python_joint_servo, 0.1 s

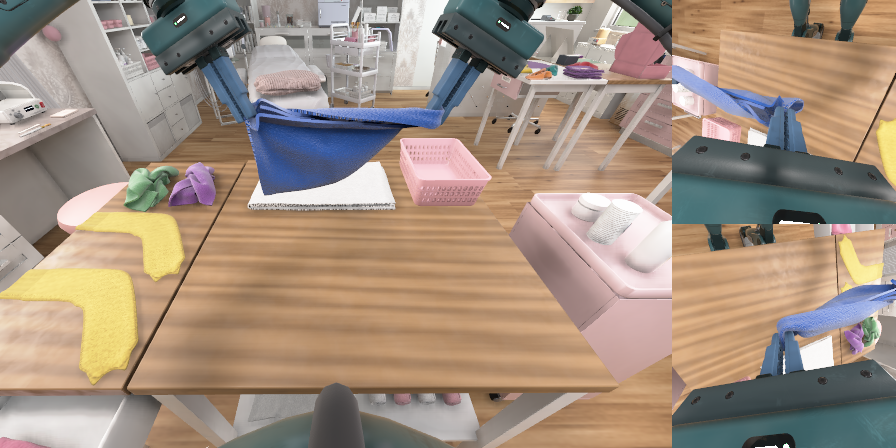R joints 109 34 -77 72 -59 103 -132, 496 -138 1159, -8 42 -90, 0 91 42, 5. L joints 109 31 -79 66 126 -106 47, 491 127 1162, -19 -43 -88, 0 90 -44, 3. Torso joints 341. Base. Head 0 40. Camera 114 0 1279, 77 0 -64, 0 -100 0
right.servo_j([1.899, 0.594, -1.338, 1.249, -1.035, 1.796, -2.297])
right.gripper.move(0.005)
left.servo_j([1.911, 0.533, -1.374, 1.153, 2.195, -1.852, 0.817])
left.gripper.move(0.003)
torso.move(0.341)
base.move(0.000, 0.000, 0.000)
head.move(0.002, 0.700)

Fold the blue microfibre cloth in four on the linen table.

right.servo_j([1.901, 0.596, -1.340, 1.248, -1.040, 1.801, -2.299])
right.gripper.move(0.000)
left.servo_j([1.915, 0.536, -1.376, 1.154, 2.188, -1.855, 0.821])
left.gripper.move(0.000)
